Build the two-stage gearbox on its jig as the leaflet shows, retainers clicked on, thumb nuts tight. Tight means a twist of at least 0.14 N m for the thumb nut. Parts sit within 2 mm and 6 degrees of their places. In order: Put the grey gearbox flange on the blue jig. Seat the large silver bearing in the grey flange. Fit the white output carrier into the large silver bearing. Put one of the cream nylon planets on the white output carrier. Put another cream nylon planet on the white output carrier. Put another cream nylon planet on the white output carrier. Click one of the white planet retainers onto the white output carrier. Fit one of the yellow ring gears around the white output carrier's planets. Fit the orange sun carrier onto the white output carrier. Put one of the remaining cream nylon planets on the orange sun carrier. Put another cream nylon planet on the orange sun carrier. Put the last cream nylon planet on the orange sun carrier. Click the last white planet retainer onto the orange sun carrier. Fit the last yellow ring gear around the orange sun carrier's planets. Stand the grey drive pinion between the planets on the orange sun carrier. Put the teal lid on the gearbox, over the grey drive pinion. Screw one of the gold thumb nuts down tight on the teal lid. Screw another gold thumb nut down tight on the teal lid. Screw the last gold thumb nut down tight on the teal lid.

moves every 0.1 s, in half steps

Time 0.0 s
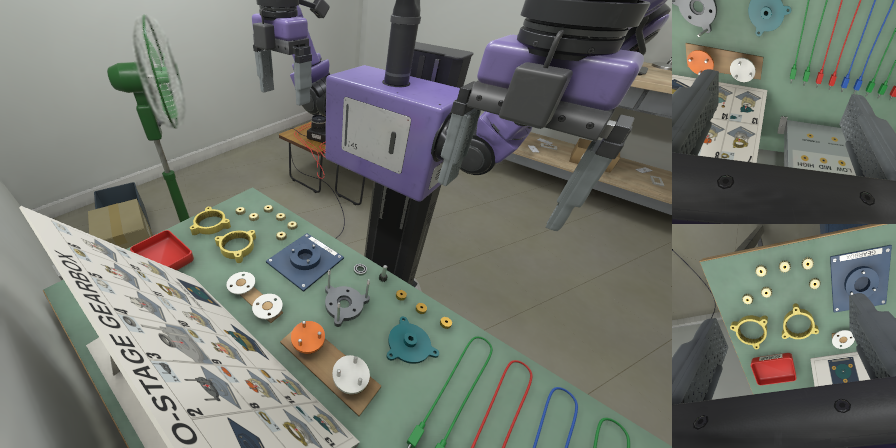C539 R480551416500600500574500433094e469507498 L544542319500600500574500433094e597512379

hold
R492500506e488504507 L490506507500498500500
R478502519e469514514 L477516517500494500500
R456504537e439528530 L461538530500490500500
R433508556e413548545 L447566540500484500500e508500502
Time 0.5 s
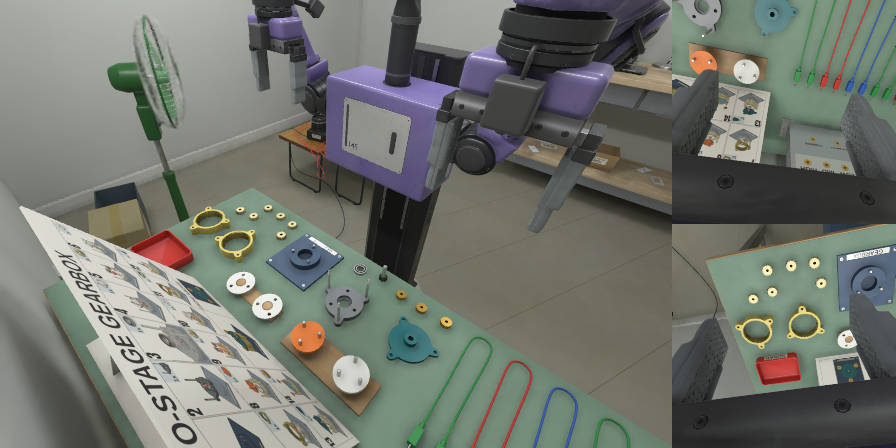C539 R477551419500600500574500433094e465508500 L540546321500600500577500436094e596512380

R413512571e396566556 L439592546500482500500e510504497
R402516580e392582560 L437612547500478500500e508506494
R398520584e398592564 L440622546500478500500
R396524585e416592568 L443626542500476500500
R396528585e438584572 L445628541501476502500
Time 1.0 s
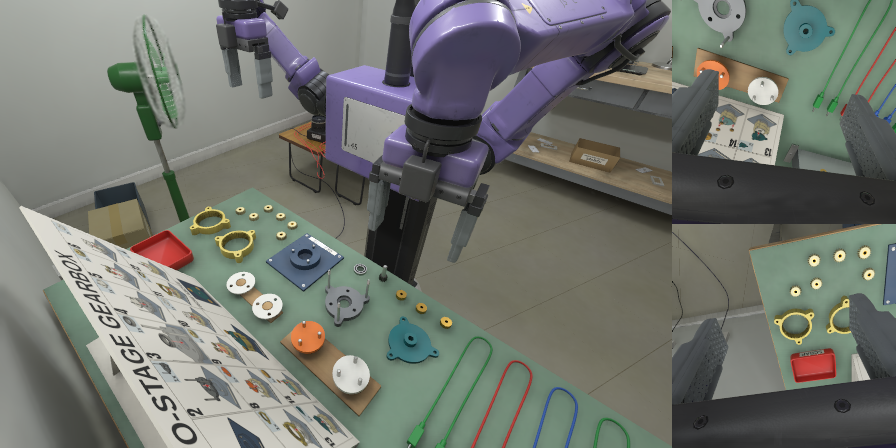C539 R460554433500600499574499433094e445523512 L529566329501600500584499446094e597512379

R396530585e458578575 L445630541499476503500
R398532584e472574574 L446630543499478503500
R398534584e479574570 L446630543498478501500
R401536582e483574566 L446628543500478500500
R403538581 L445624541500478500500
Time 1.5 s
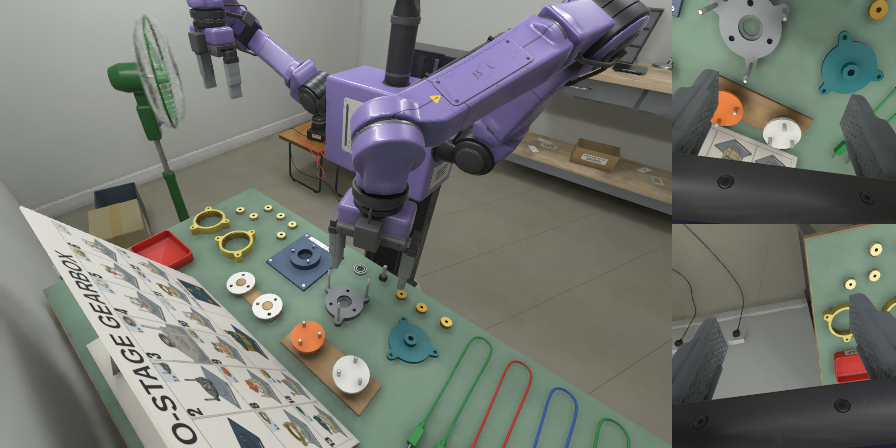C539 R440560450500600499574499433094e438539527 L519591338501600500592499460094e589513377

R415536570 L448610539501480502500
R433530556 L454588533501482502500
R456520537 L468558524
R477512521
hold
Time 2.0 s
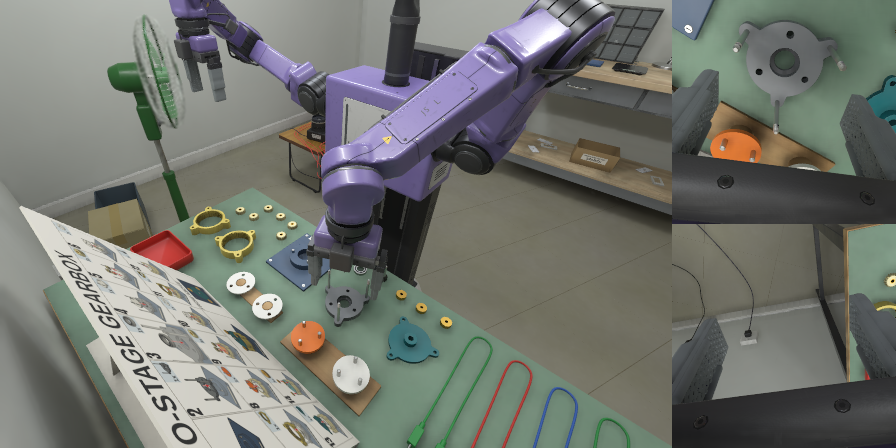C539 R427566460500600499574499433094e437549534 L510608344501600500596499471094e578514375

hold
hold
L498502501
L498508501
L501516502
L501522502498500501500
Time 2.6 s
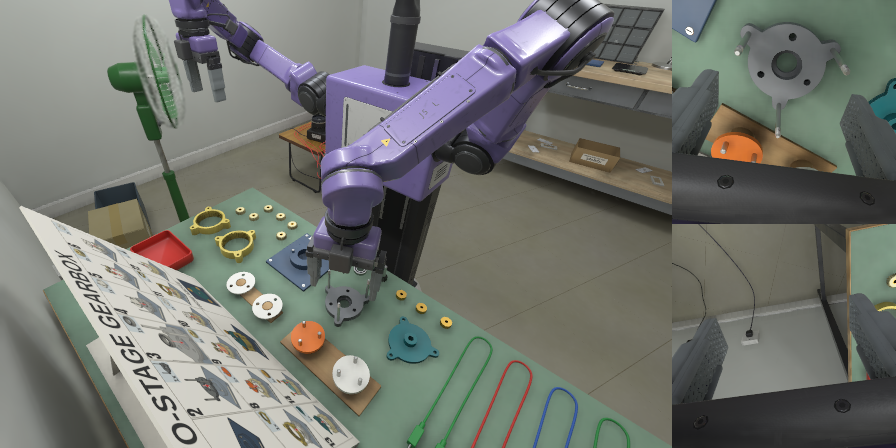C539 R426566461500600500574500433094e437549535 L510609344500600500596500471094e577515375

L503524501
L501532502
L501542502
L500552500
L500554500e482518480
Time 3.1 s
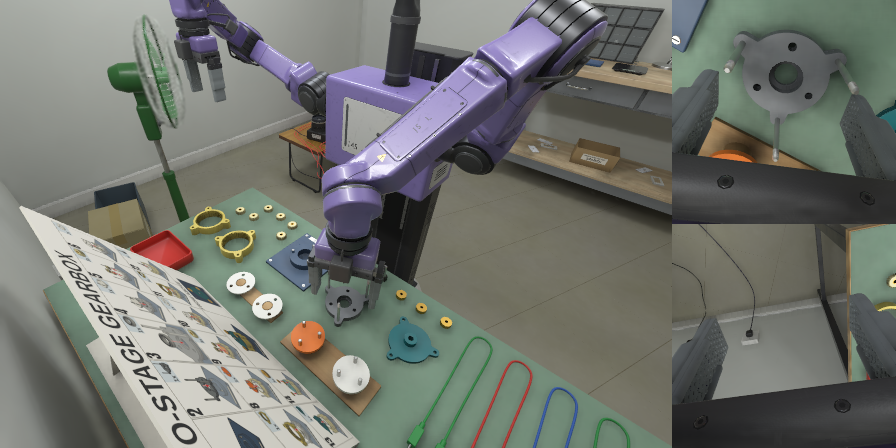C539 R427566461500600500574500433094e437549535 L510615344500600500596500471094e575516374

L500548500
L500538500
hold
L501512502
hold
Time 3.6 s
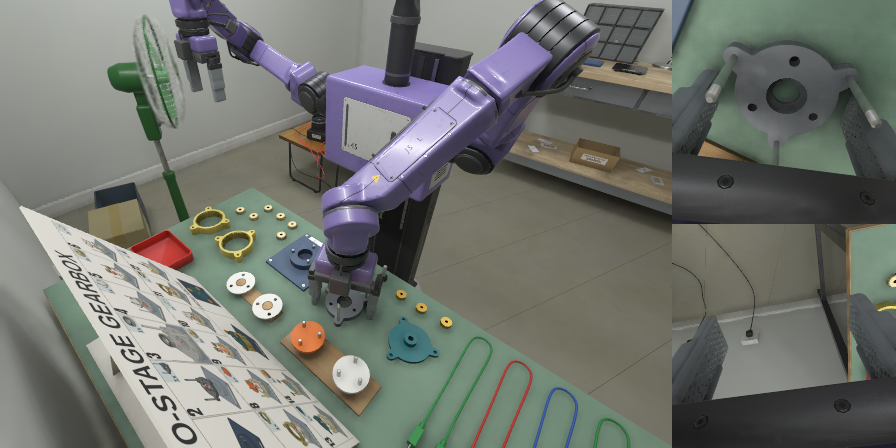C539 R426566461500600500574500433094e437549535 L510623344500600500596500471094e572518371

hold
hold
L502500499500500500460
L500500500500500500460
L500500500500500500460
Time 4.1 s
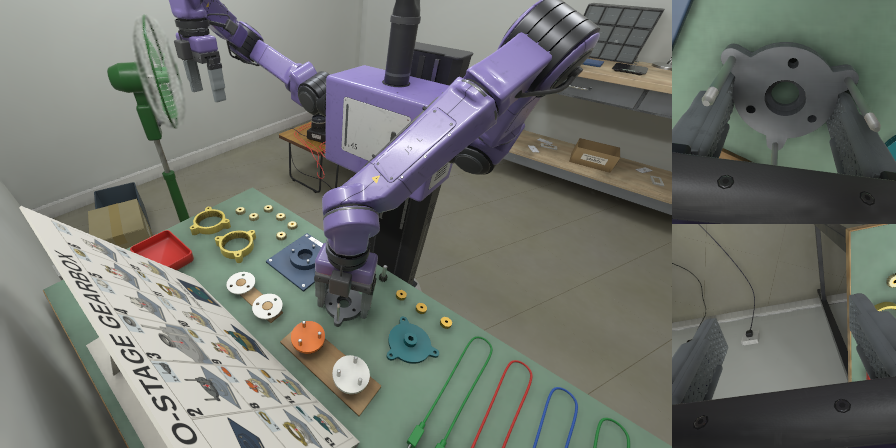C539 R427566461500600500574500433094e437549535 L510623344500600500596500471071e572518371

L500500500500500500460
L500498500500500500490
L500498500500500500490
L500498500500500500490
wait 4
L500480500
L500458500
L496430505500506500500
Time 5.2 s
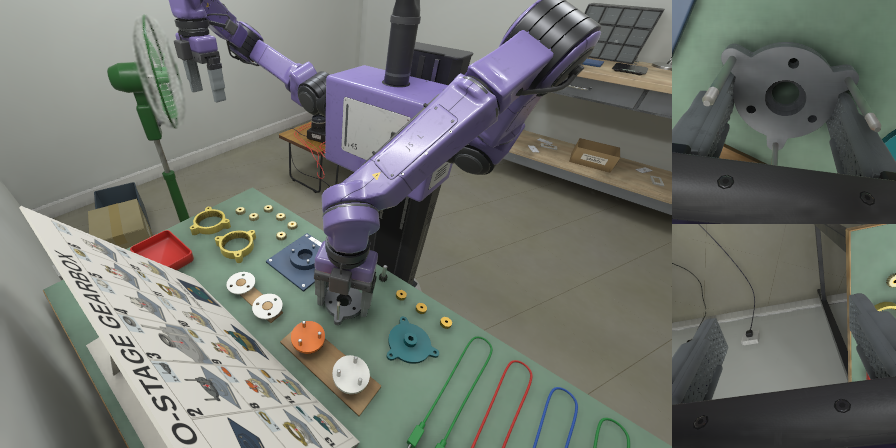C539 R426566461500600500574500433094e437549535 L510621344500600499596500471071e573517372

L491410514500512500500
L476400536500522500500
L459400558500532500500e513480529
L441410581502538499500e496484527
L432424593502540499500
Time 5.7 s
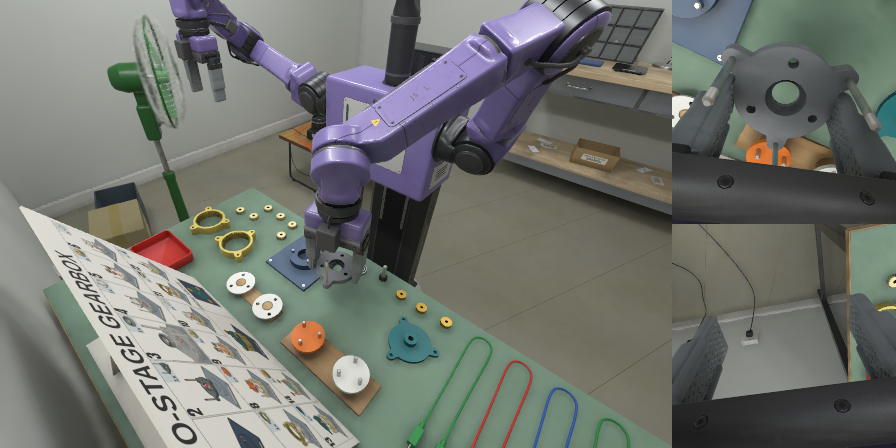C539 R427566461500600500574500433094e437549535 L505603352500600499590500457071e577513378

L427442600502540499500
L426460603500538500500
L437482590500534500500
L451498569500526500500
L469506544
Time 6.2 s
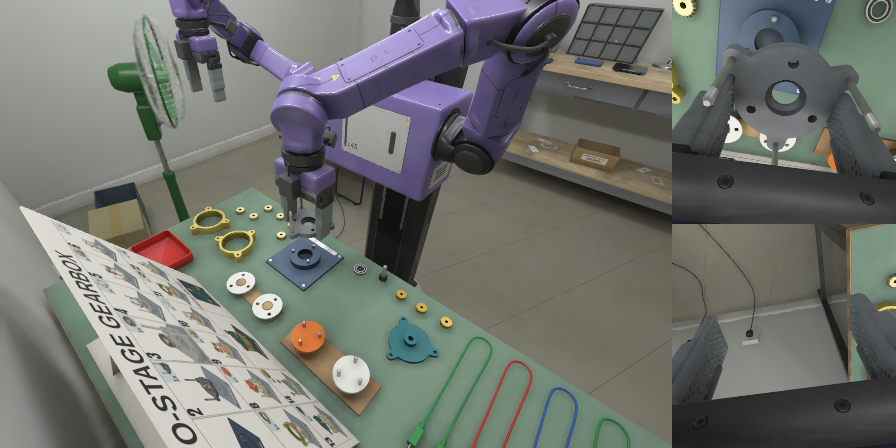C539 R426566461500600500574500433094e437549535 L492595370500600499577499436071e569511384

L485506522501508502500
hold
hold
hold
hold
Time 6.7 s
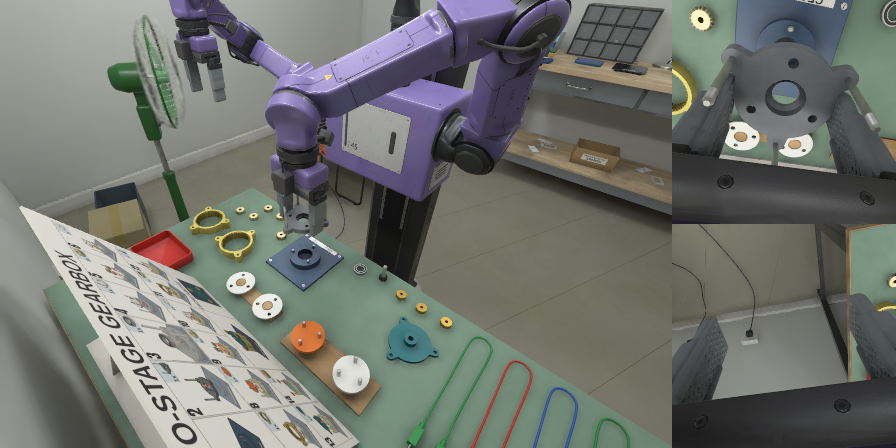C539 R427566461500600500574500433094e437549535 L490596373499600500574500433071e568511384

L500524500e493508488
L500550500
L500578500502500499500
L501590497
L502588499
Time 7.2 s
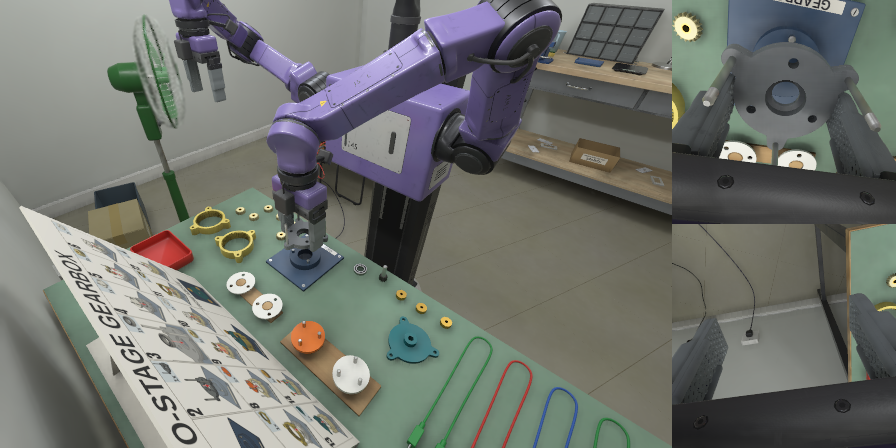C539 R426566461500600500574500433094e437549535 L489608373500600500574500433071e564514381

L502574499
L503552501
L503536501
L500524500
L500520500
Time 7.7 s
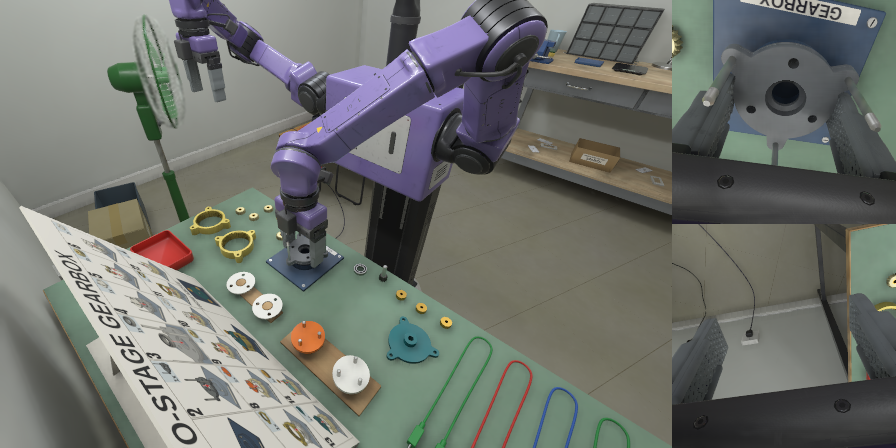C539 R427566461500600500574500433094e437549535 L490617373500600500574500433071e560517380

hold
hold
L500502500
hold
hold
L500502500500500500514
L500502500500500500511
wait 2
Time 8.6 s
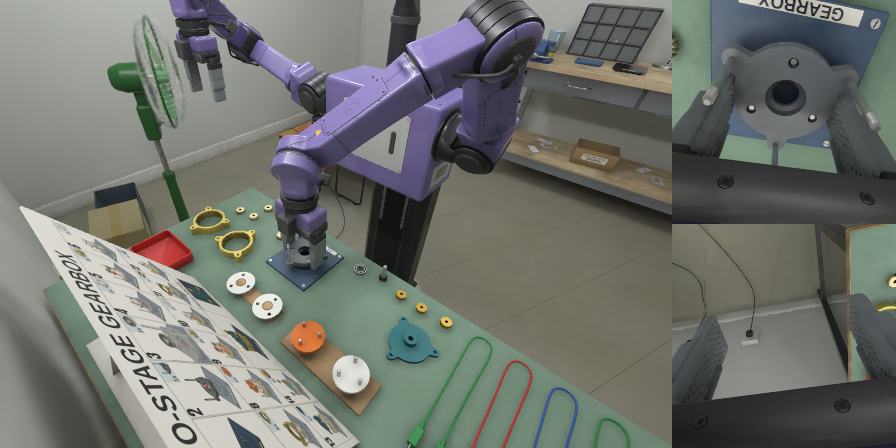C539 R427566461500600500574500433094e437549535 L490618373500600500574500433074e559517380

hold
hold
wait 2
L500482500
L500460500
L500430500e531482506
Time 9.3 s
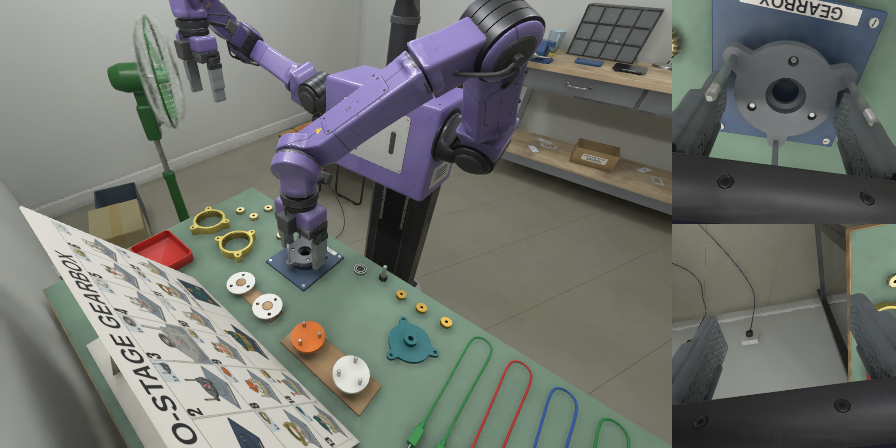C539 R426566461500600500574500433094e437549535 L490617373500600500574500433082e560516380

L502408499e540478511
L508402498500496500500e545476512
L520408496500492500500
L548426492500486500500
L575446487500482500500
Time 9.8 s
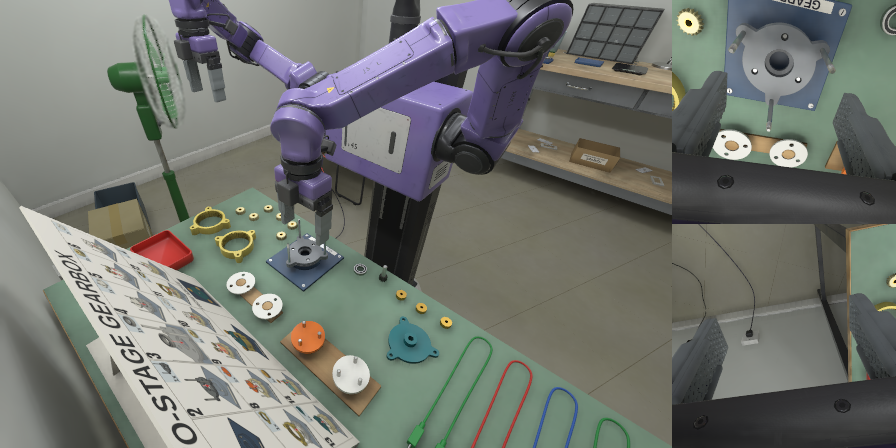C539 R426566461500600500574500433094e437549535 L492599372499600500577500436082e569512383

L601476482500478500500e597482507
L616504479502476499500e610498484
L616534479501476497500e608520456
L605556480501476497500e598538438
L581564486499480498500e575544437
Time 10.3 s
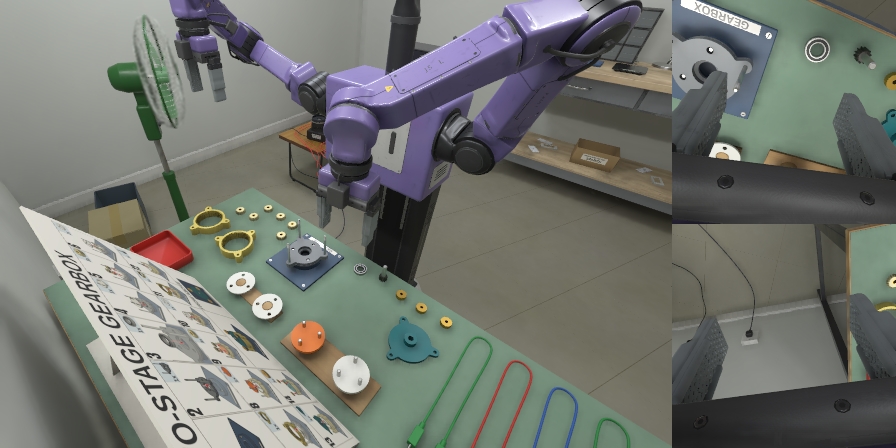C539 R427566461500600500574500433094e437549535 L511598369499600500585501447082e590512379

L554558491499484498500e550542446
L530540497
R498500501
hold
hold
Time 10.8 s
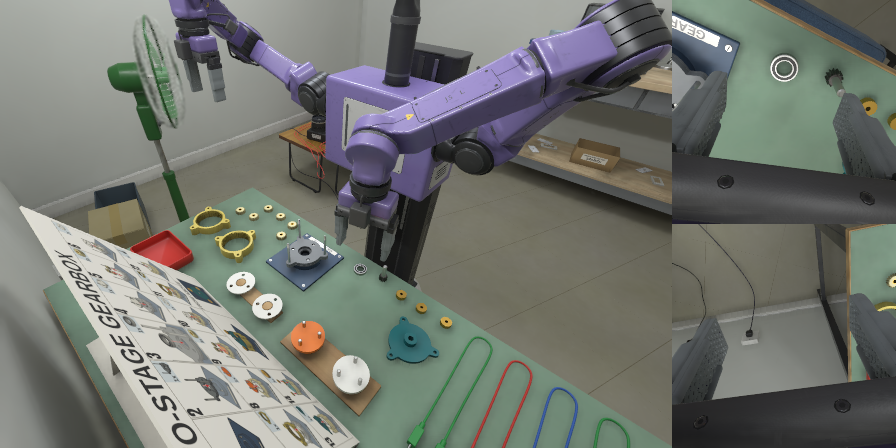C539 R426566461500600500574500433094e437549535 L520607367500600500589500455082e596517372

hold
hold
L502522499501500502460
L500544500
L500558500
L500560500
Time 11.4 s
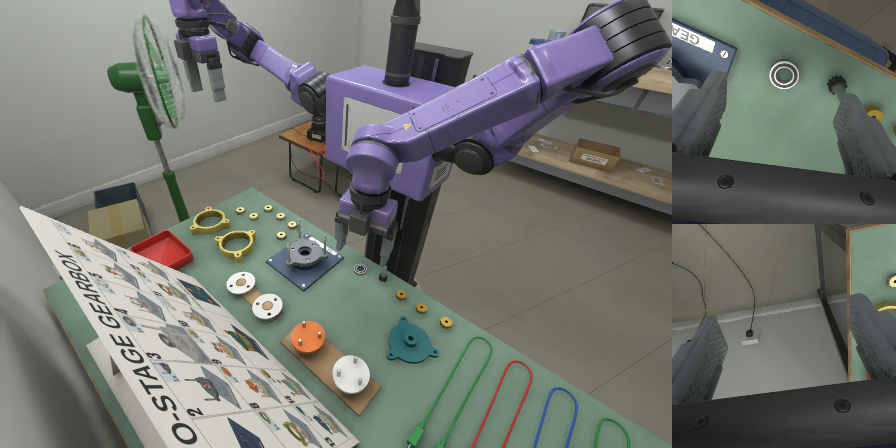C539 R426566461500600500574500433094e437549535 L520611367500600500589500455082e594518371

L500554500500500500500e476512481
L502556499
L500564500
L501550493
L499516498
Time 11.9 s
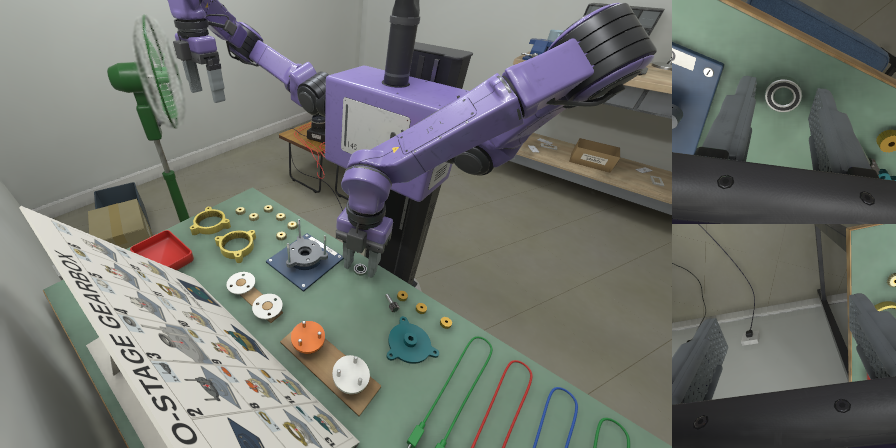C539 R426566460500600500574500433094e437549535 L520622367501600500589499455042e589520368

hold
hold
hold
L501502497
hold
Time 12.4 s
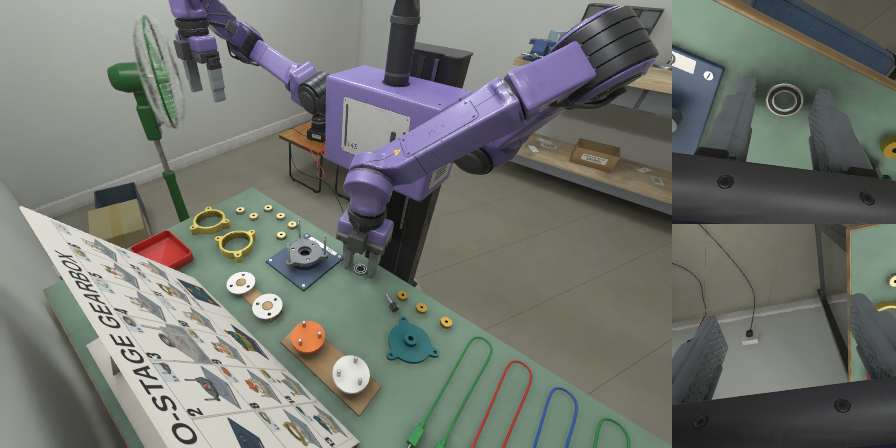C539 R426566460500600500574500433094e437549535 L520622367500600500589500455042e589520368

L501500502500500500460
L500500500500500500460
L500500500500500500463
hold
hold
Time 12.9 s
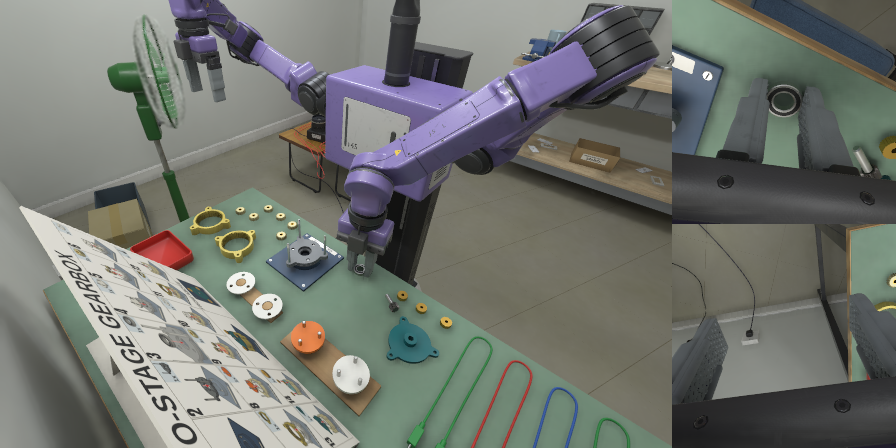C539 R426566461500600500574500433094e437549535 L520622367500600500589500455026e589520368

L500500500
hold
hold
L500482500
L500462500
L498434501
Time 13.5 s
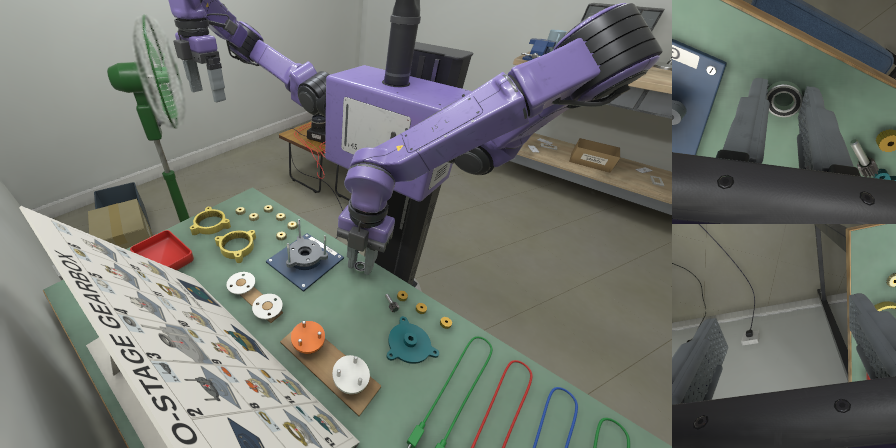C539 R426566461500600500574500433094e437549535 L520620367500600500589500455026e590519368

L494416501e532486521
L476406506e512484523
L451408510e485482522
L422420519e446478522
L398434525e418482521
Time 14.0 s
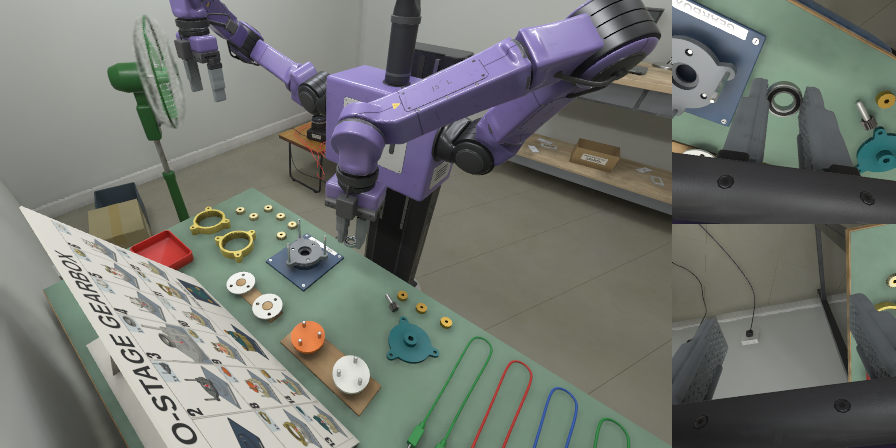C539 R427566461500600500574500433094e437549535 L512602369500600500589500455026e591516373

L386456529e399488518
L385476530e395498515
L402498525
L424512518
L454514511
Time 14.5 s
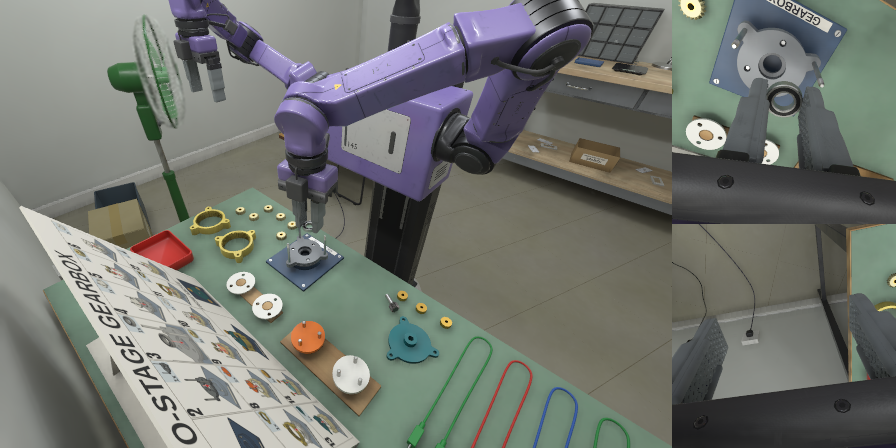C539 R426566461500600500574500433094e437549535 L492599374501600500589500455026e572515376

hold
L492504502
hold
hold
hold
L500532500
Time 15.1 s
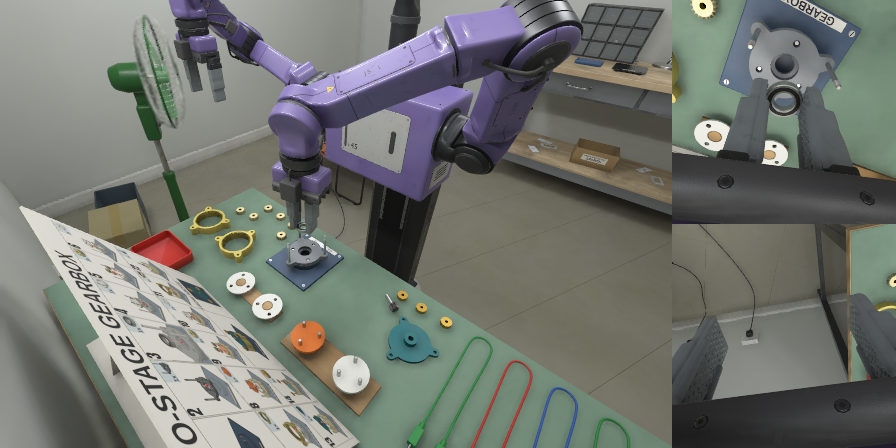C539 R426566461500600500574500433094e437549535 L491600374500600500589500455026e569515376

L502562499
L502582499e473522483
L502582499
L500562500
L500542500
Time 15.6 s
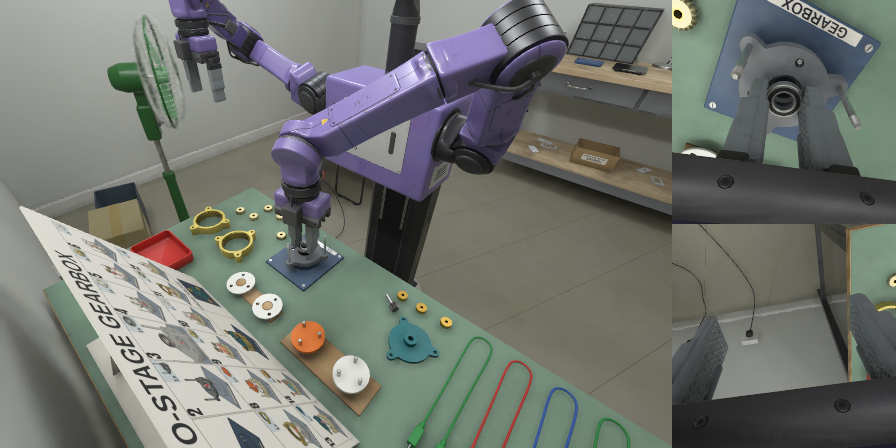C539 R426566461500600500574500433094e437549535 L491614374500600500589500455026e565519374

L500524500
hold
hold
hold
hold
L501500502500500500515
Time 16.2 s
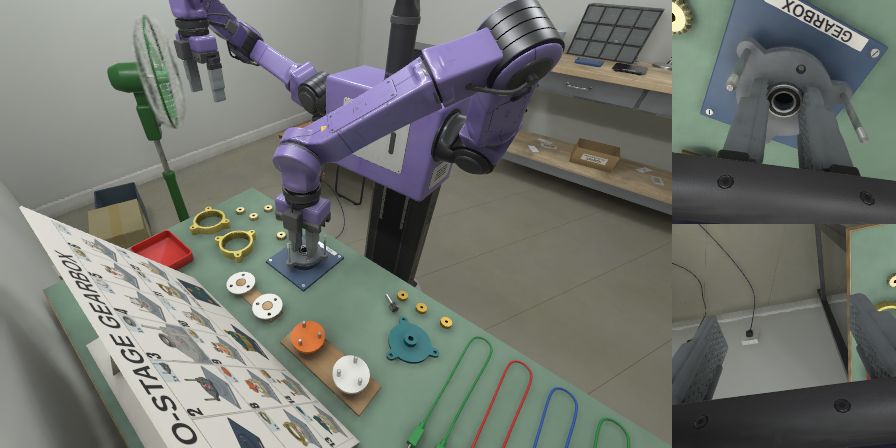C539 R426566461500600500574500433094e437549535 L491616374500600500589500455026e564519373

L501500502500500500507
hold
L500500500
hold
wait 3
L500480500
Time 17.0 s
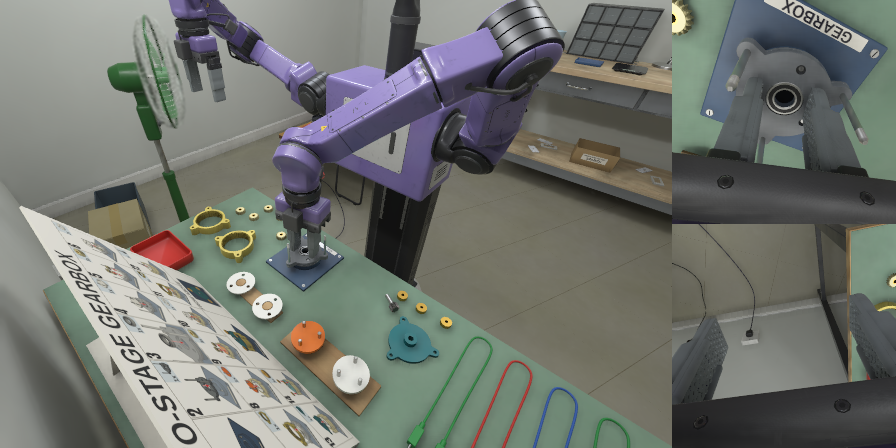C539 R426566461500600500574500433094e437549535 L491616374500600500589500455033e564519374

L500456500
L500430500
L503418496e530482509
L507426480e532488501
L515440456500498500500e534496491
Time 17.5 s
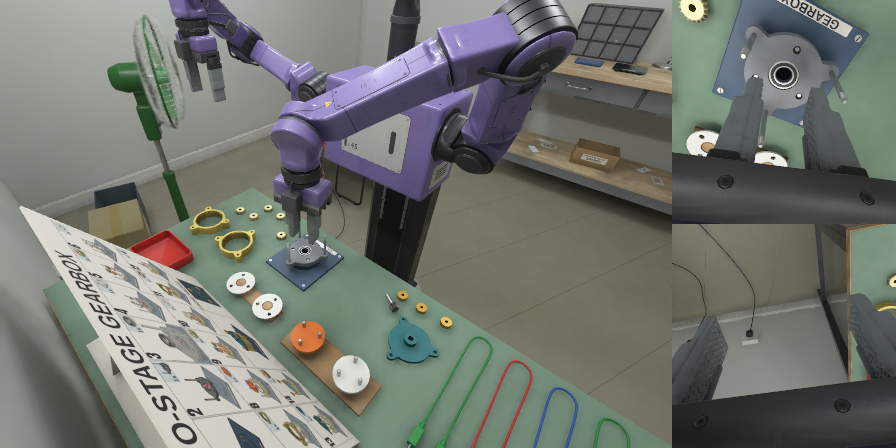C539 R426566461500600500574500433094e437549535 L491604374499600500589500455033e569516375

L526458422502496499500e537506480
L535470393e540514469
L541480374500494500500e541522462
L545488365499494498500e537526460
L548494361499494498500e533530460
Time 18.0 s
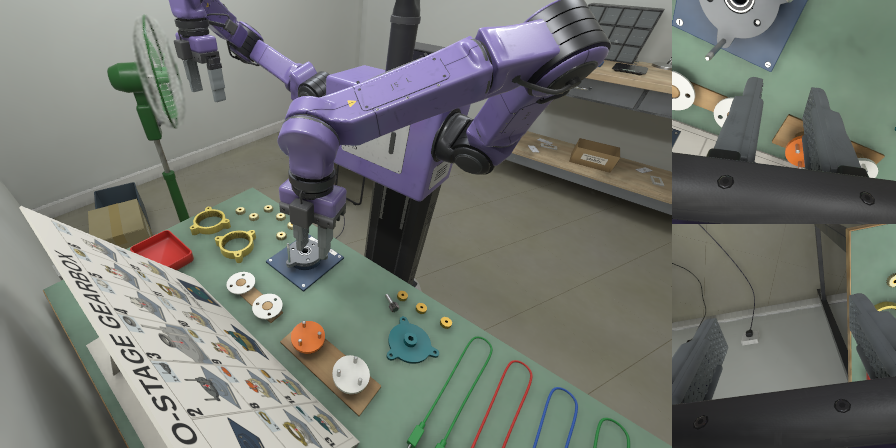C539 R426566461500600500574500433094e437549535 L497598354499600501590501457033e576519369

L549498358499494498500e527532461
L549504358e520534462
L549508358497494499500e514536463
L546512362498494501500e509540461
L546516369e503542462
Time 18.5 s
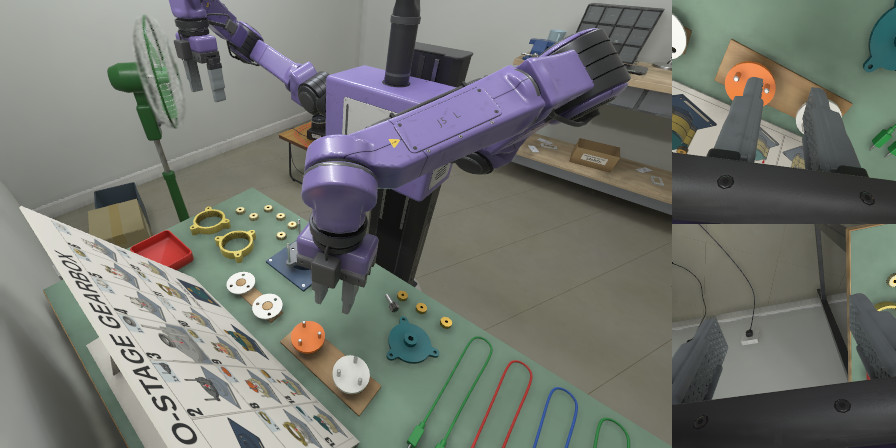C539 R426566461500600500574500433094e437549535 L506598326500600501592500461033e580526362

L538520389500496500500e496538468
L531520413499496498500e494532476
L517514448
hold
L502502490
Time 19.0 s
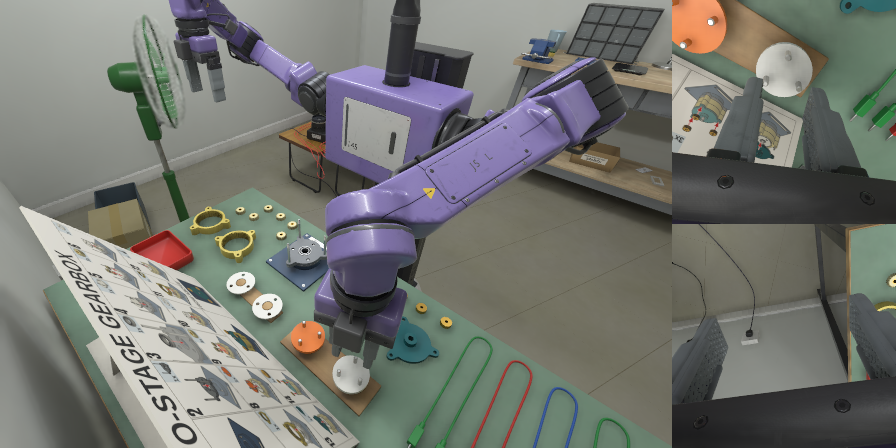C539 R426566460500600500574500433094e437549535 L512601310500600501593500463033e580532357

hold
hold
L500500500
L500500500500500500533
hold
hold
